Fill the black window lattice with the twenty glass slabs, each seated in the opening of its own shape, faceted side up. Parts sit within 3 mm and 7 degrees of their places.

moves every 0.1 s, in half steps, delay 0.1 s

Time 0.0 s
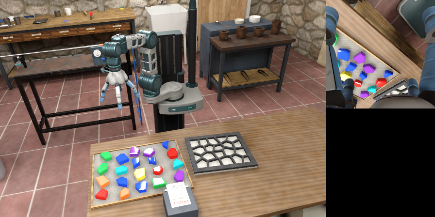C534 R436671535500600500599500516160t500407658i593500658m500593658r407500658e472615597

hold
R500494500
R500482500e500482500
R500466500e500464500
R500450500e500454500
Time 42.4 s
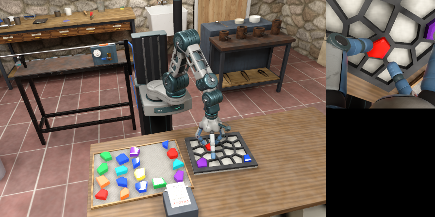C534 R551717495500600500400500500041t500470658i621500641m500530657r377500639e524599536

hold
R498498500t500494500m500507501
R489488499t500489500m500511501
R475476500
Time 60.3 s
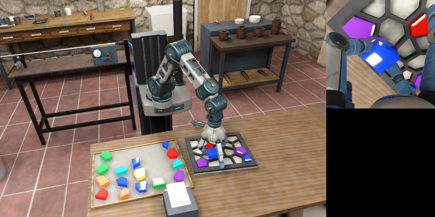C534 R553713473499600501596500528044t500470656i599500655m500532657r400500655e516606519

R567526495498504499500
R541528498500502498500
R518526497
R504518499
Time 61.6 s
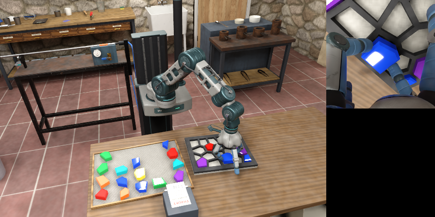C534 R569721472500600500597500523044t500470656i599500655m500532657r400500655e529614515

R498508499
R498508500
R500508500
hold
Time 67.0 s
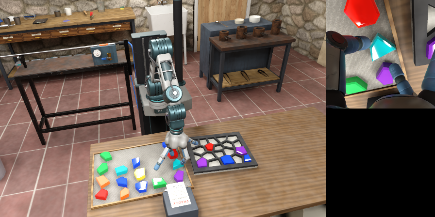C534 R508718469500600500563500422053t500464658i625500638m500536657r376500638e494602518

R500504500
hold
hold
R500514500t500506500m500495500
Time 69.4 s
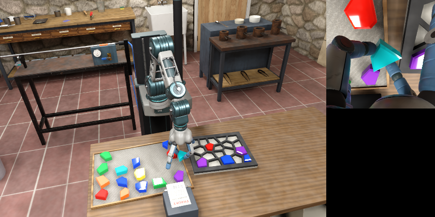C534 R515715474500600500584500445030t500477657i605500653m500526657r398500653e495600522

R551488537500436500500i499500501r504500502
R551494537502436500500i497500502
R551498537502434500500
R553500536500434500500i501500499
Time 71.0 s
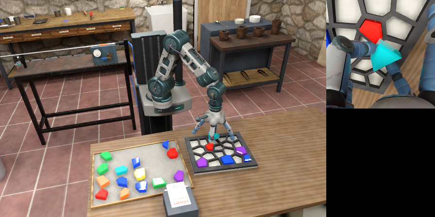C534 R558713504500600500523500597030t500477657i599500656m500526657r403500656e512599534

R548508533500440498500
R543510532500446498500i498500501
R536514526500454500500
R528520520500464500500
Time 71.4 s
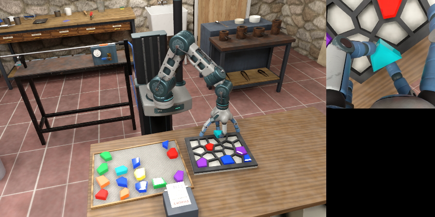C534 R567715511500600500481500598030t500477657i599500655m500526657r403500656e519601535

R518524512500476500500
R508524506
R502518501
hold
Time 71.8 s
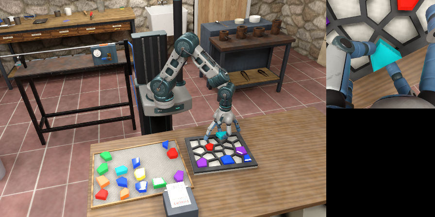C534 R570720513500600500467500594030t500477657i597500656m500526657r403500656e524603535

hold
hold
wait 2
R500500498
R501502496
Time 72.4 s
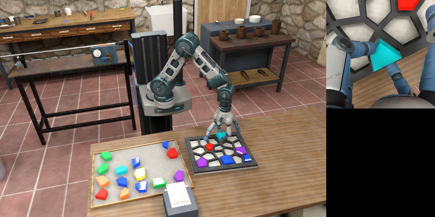C534 R570721513500600500467500595030t500477657i597500656m500526657r403500656e525604535

R501506498
R500508500
R498508500
R498508500
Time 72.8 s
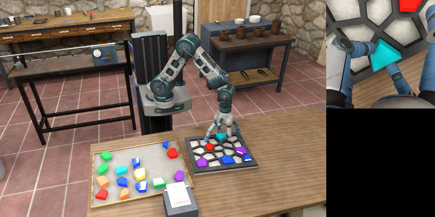C534 R570722513500600500467500595030t500477657i597500656m500526657r403500656e526604534

R500508500
R500506500
hold
R500500500
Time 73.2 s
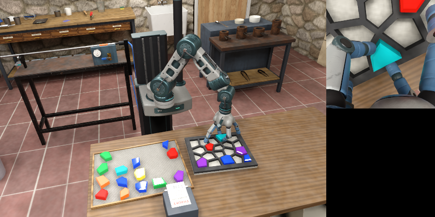C534 R570724513500600500467500595030t500477657i597500656m500526657r403500656e527605534

hold
R500500500500498500500
Rt500518491m500468481
hold
Rt500509496m500483492
Rt500501500m500501500
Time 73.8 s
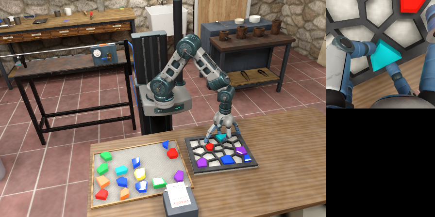C534 R570724513500600500467500594030t500477657i597500656m500526657r403500656e527605534

Rt500498500m500502500
Rt500496500m500504500
Rm500504500
Rm500503500
hold
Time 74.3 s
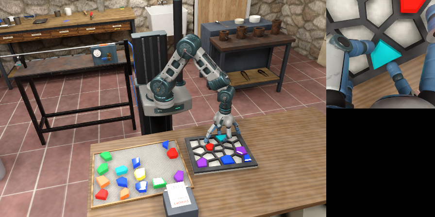C534 R570724513500600500467500594038t500473657i597500656m500530657r403500656e527605534

Rm500502500
R500496500
R500486500
R500474500t500498500i510500495m500499500r490500495
R500466500t500497500i517500490r485500492
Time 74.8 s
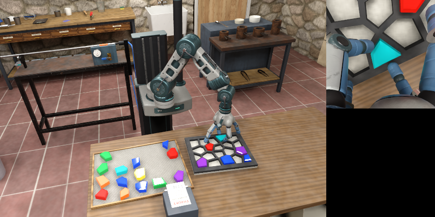C534 R570723513500600500467500594041t500472657i597500656m500532657r403500656e526604534

R500472500i521500487r485500491
Ri517500488r486500490
Ri511500491r487500490
R500500500i506500494r490500492
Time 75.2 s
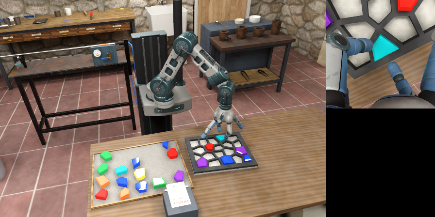C534 R570717513500600500467500594043t500469657i617500644m500531657r387500647e523602535

hold
R498498500500502500500t500493500i502500498m500507500r496500497
R491488496500506500500t500492500m500508500
R477476491500510500500i501500499
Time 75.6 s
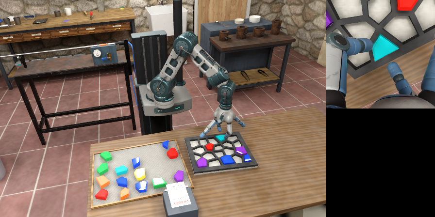C534 R570717513500600500467500594045t500468657i623500639m500532657r378500639e523602535

R450472484500522500500
R426476478500534500500
R403484469502544500500
R390490464502552500500
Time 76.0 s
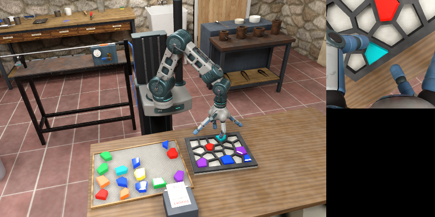C534 R563713511500600499478501598058t500461657i624500638m500539657r376500638e514599536

R381496462500556500500
R379500463500556502500
R379500463500556502500
R379500461500556502500
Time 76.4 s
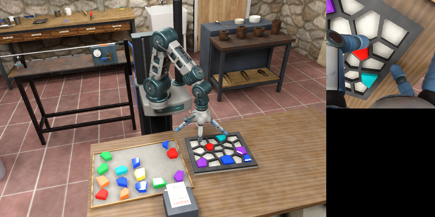C534 R537711502501600500521500598059t500461657i624500638m500539657r376500638e497596537

R379500461500556500500
R379500461500556500500
R379500461500556502500
R379500463500556502500
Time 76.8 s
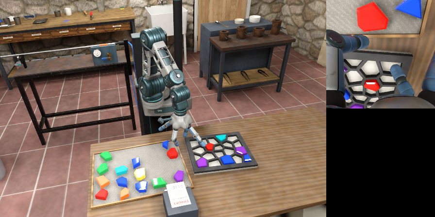C534 R511711494501600500559500581059t500461657i624500638m500539657r376500638e484595538

R380500460500556502500
R380500460500556500500
R379500461500556500500
R379500463500556502500
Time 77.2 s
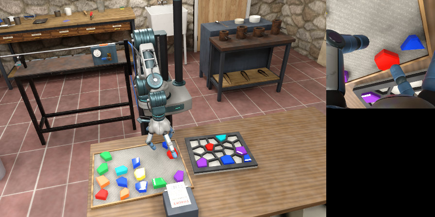C534 R486711486501600500586499551059t500461657i624500638m500539657r376500638e474596536

R379500463499556502500
R380500460499556502500
R379500461498556500500
R379500461500556500500
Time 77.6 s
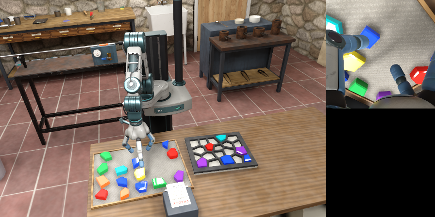C534 R460711478500600500599500512059t500461657i624500638m500539657r376500638e464598531

R381500462500554500500
R385504463499554502500
R395512467499550502500
R408518472498542500500
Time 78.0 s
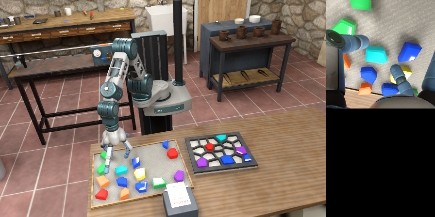C534 R435711470501600500596500472059t500461657i624500638m500539657r376500638e453602524

R428526477498532500500
R449530484499524502500
R473528490499514502500
R488522495
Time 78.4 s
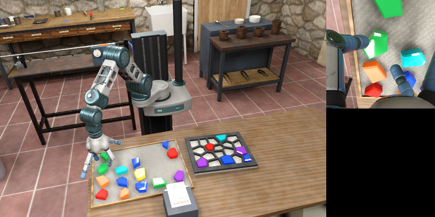C534 R419716465500600500585500448059t500461657i624500638m500539657r376500638e444608517

R496514499500502500500
hold
hold
R502498500
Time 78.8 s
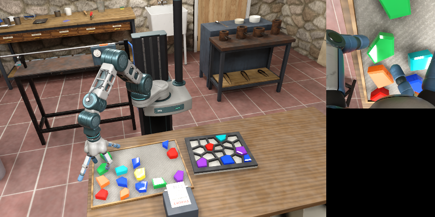C534 R418720464500600500584500446059t500461657i624500638m500539657r376500638e442610515

hold
hold
R500514500500502500500t500504500m500496500
R502528500500506500500
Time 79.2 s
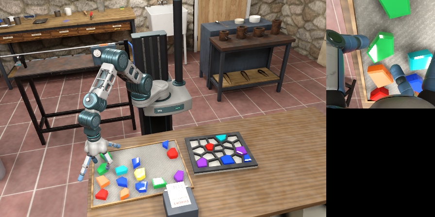C534 R418720464500600500584500446058t500461657i624500638m500539657r376500638e443610515

R502532500t500504500
R500524500t500504500m500496500
R500512502t500504500m500496500
Rt500504500
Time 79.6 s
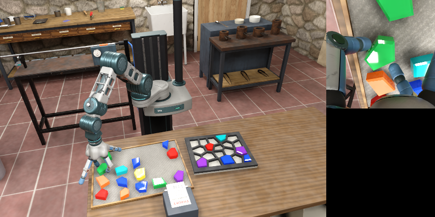C534 R418726464500600500582500443048t500467657i624500638m500534657r376500638e442613513

Rt500504500m500496500
R500500500t500504500m500496500
Rt500502500
Rt500499500m500499500
Rt500507497i498500502m500490496r501500501
Rt500515493i494500505m500478490r504500504
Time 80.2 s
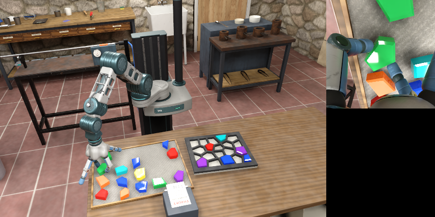C534 R418726464500600500582500443040t500471657i624500638m500530657r376500638e441613513

Rt500521490i493500506m500470484r507500506
Ri493500506r507500506
R500498500t500518492i493500505r507500506
R500490500i493500505r507500505
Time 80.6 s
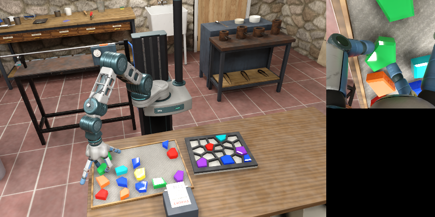C534 R418726464500600500582500443036t500474656i618500644m500528656r382500643e441613513

R500478500i493500505r507500505
R511464503500496500500i493500505r506500504
R532450511500486500500i493500505r507500504
R563448519500474500500
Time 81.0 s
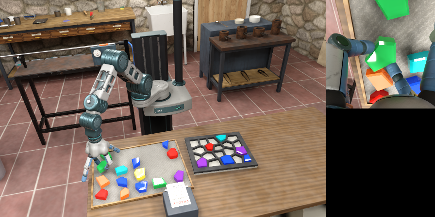C534 R419720465500600500584500445036t500474656i609500650m500528656r390500649e443611514

R594456528500460500500r506500504
R616472532500450500500i499500500r507500504
R625486536500446500500i501500499
R627496538502444500500i501500499r502500501
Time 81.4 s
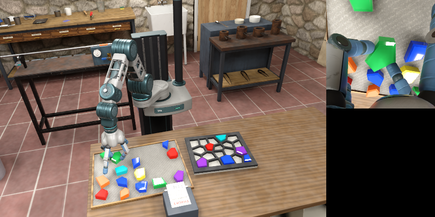C534 R440713470500600499596500473036t500474656i605500653m500528656r398500654e454602523

R628500540502444500500i497500501r501500500
R628500540502444500500
R625500538502444500500i495500502m500471484r502500500
R627500538502444500500i495500503r503500501
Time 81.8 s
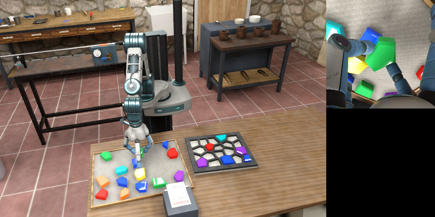C534 R466713479499600500599501514036t500474656i602500653m500528656r400500655e466597530

R627500538502444500500
R628498540501446498500
R627498538501446498500
R625500538500444500500
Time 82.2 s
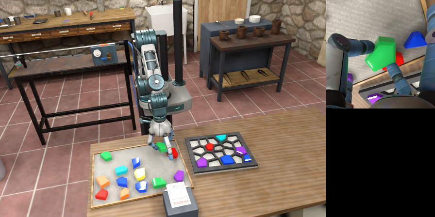C534 R493713487500600500586500551036t500474656i598500656m500528656r402500655e477596535

R627500538500444500500
R628498540502446500500i501500499
R625498538501446498500
R627500538500444498500
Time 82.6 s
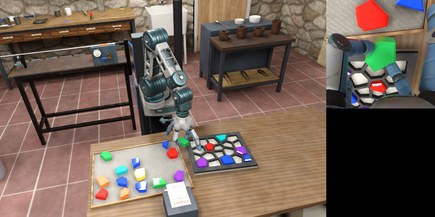C534 R520713495499600500558500581036t500474656i598500656m500528656r402500655e489596536

R627500538500444500500i499500500
R627498538500444500500
R627498538500444498500
R626500540500446498500
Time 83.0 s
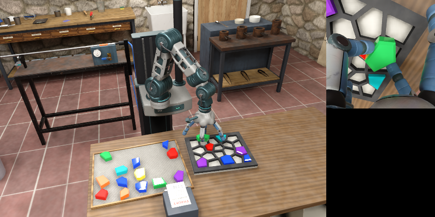C534 R547713503499600500521500598036t500474656i598500656m500528656r402500655e503597535

R625500538500446498500
R619504536500448500500
R607510532500452500500
R589518527501462498500
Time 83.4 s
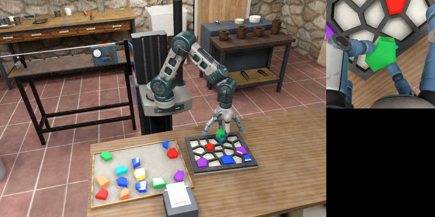C534 R572713511499600500482500598036t500474656i598500656m500528656r402500655e521601535

R567524520501472498500
R540528512500482498500
R518528506
R502520500
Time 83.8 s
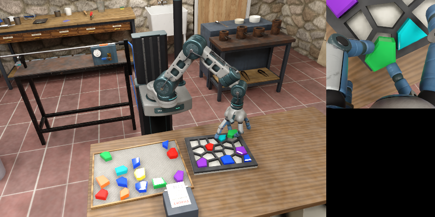C534 R585719515499600500464500593036t500474656i598500656m500528656r402500655e534606536

hold
hold
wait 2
R500500500
R502502500500498500500
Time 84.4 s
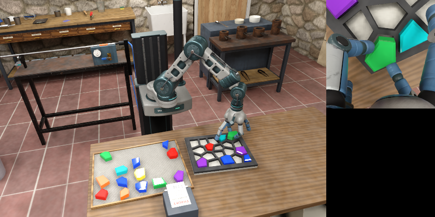C534 R585721514500600500464500593036t500474656i598500656m500528656r402500655e535607535

R502504500
R500504500
R500506500
R500508500
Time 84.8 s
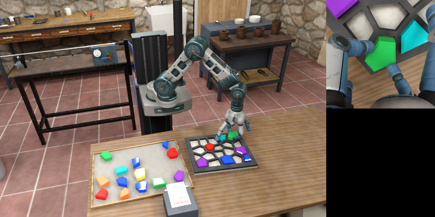C534 R585722514500600500463500593036t500474656i598500656m500528656r402500655e535608535

R500508500
R500508500
R498506500
hold
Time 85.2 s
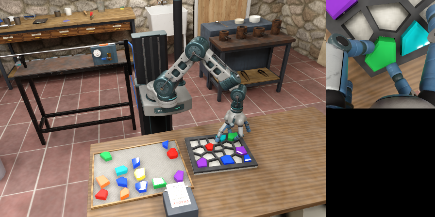C534 R585724514500600500463500593036t500474656i598500656m500528656r402500655e536609534

hold
Rt500517493m500470484
hold
R500500500t500513495m500477489
Rt500505498m500492497
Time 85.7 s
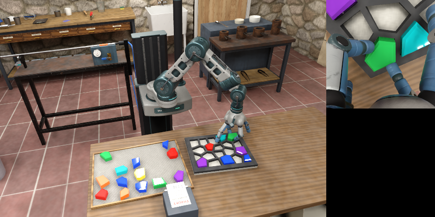C534 R585724514500600500463500593036t500473656i598500656m500528656r402500655e536609534

Rt500499499m500502500
Rt500497500m500504500
Rm500503500
Rt500499500
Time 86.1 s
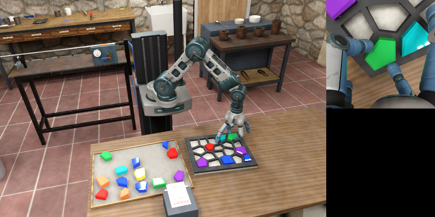C534 R585724514500600500463500593041t500471656i598500656m500530656r402500655e537609534

R500498500t500498500i508500496r492500496
R500490500t500498501i517500490m500502501r483500491
R500480500t500497501i518500489r482500489
R500470500i517500488r484500489
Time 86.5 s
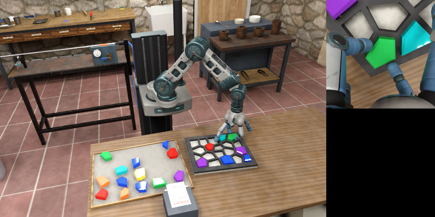C534 R585722515500600500463500593045t500468657i607500650m500532657r392500650e536608535

R500466498i512500491
R500478498t500499500m500501500r494500495
R500492500i505500496r495500495
Rr496500496
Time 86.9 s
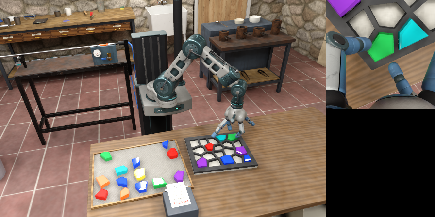C534 R585717514500600500463500593048t500467657i622500640m500533657r380500642e533606536

Rr497500497
hold
R495494495t500488500m500512500
R487482489500502500500t500487500m500513500
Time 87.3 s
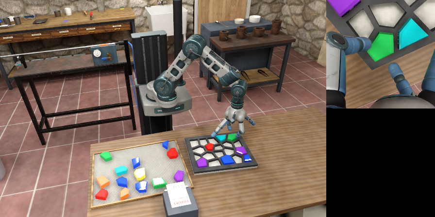C534 R585717514500600500463500593048t500466657i624500638m500534657r377500638e533606536

R471472474500506500500
R449472455500508500500
R428480436500512500500
R412488421500514500500
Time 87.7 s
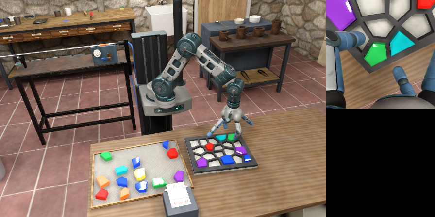C534 R577712508500600500467500594074t500454657i624500638m500546657r376500638e527604534

R402494416500516500500
R400498414500516500500
R402500414500516500500
R402500414500516502500
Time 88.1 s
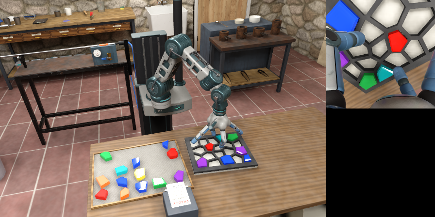C534 R557711490501600500478500598074t500453657i624500638m500547657r376500638e514602528

R402500414500516502500
R402500414500516500500
R400502414500518500500
R402502414498518500500
